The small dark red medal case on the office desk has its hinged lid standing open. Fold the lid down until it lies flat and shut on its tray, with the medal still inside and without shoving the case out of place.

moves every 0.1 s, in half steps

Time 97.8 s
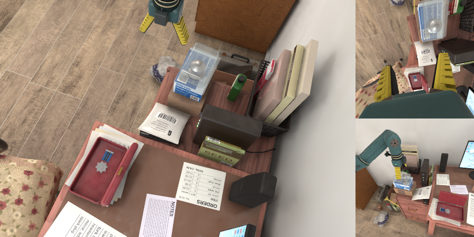C566 R506673391500600500595500468092e494638462

hold
B505500500
B518500500
B534499500
B545499500
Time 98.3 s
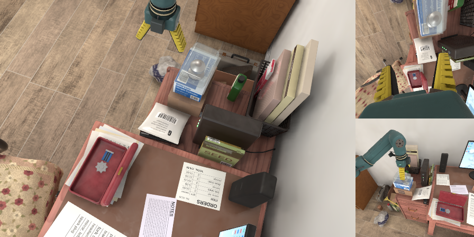C566 R503673383500600500595500468092e492638455

B548500500
B543500500
B529499500
B512499500
hold
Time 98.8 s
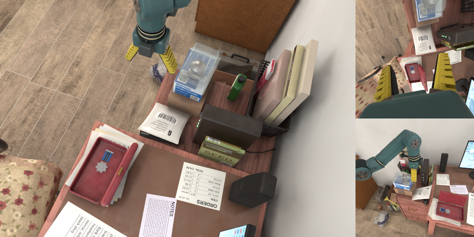C566 R498673367500600500595500468092e486638438

hold
hold
hold
hold
R500502494498500500460
R499510468492502504460
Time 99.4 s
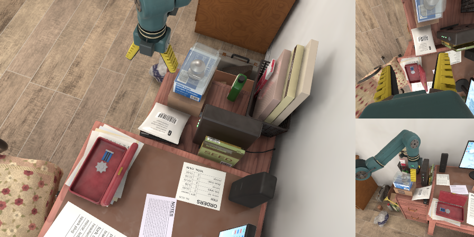C566 R498673368500600499595500468092e486638438

R496520436484502507460
R495528412478502509500
R495534400476502509500
R496540394476504507500
R496544394474504507460
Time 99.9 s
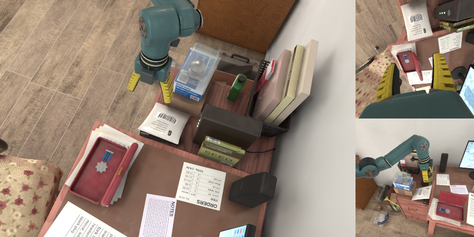C566 R497681345493598483594501466072e490639427

R495548398474502509460
R497554402476502509460
R495560406476502509460
R495566410474502509469
R497572420474502509500
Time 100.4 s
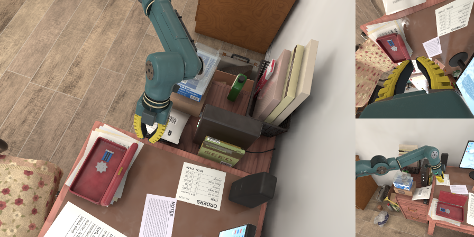C566 R496696320484592464593501463004e494641414

R498574428474504507500
R498568446476502507500
R497554462476502507500
R499532482
R500514494492500502500
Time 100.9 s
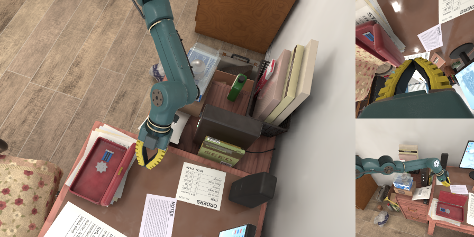C566 R495711307478583449592500460000e497645408

hold
hold
R500500500500500500500
hold
R494510492
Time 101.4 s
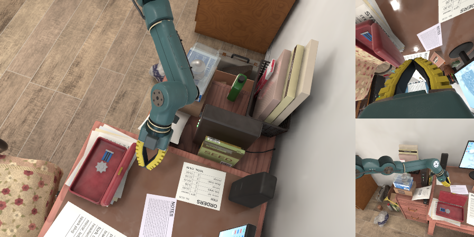C566 R495711307477582447592500461000e496645408

R483528475
R471534469
R467528477
R466518493e486508492
R468502503e484518511
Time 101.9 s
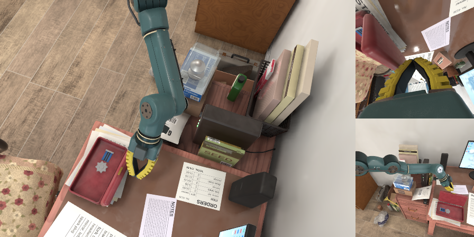C566 R488718302477582447592500461000e495643401

R468492513e481522523
R463488517
R453492520
R441496524
R437502526
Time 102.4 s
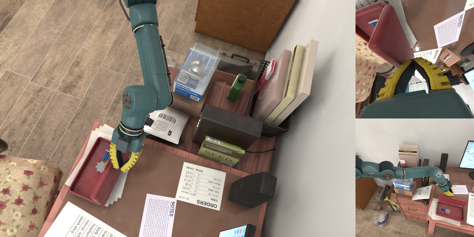C566 R475716307478582447592500461000e489649408

R435508528
R437518528
R441528526
R447538522
R451548520
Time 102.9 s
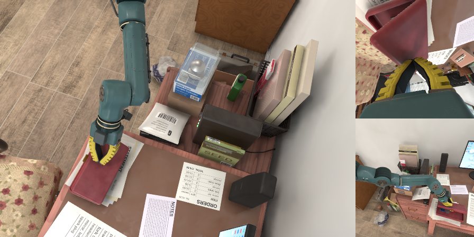C566 R460723314478582447592500461000e482653414

R461552519
R474548513
R484540507
R490530504
R494520502
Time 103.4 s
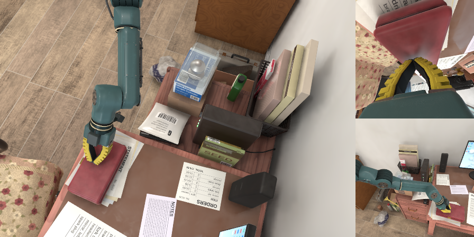C566 R454734316477582447592500461000e480655413

hold
hold
hold
hold
R502474504
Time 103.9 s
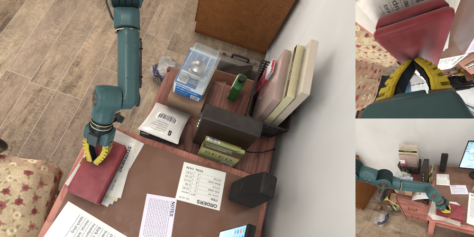C566 R454734316477582447592500461000e480655413

R504448508500500500540
R509428522500500500540
R517422537500500500540
R522424553500500500540
R526434561500500500540
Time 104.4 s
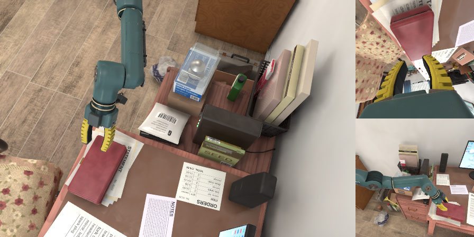C566 R458715326478582447592500461047e481656427

R526448561502502500540
R522462553502502500537
R513478530
R506494512
hold
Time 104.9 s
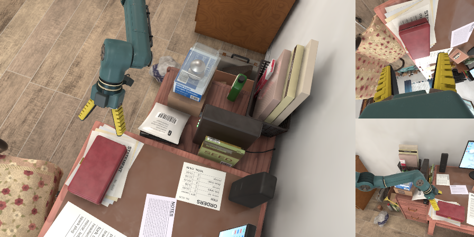C566 R462708335477582448592500460092e481656439

hold
hold
hold
hold
hold
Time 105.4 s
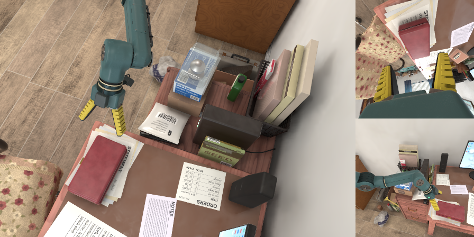C566 R462708335477582448592500460092e481656439

hold
hold
hold
hold
hold
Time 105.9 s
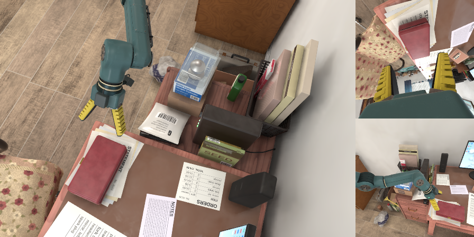C566 R462708335477582448592500460092e481656439

done
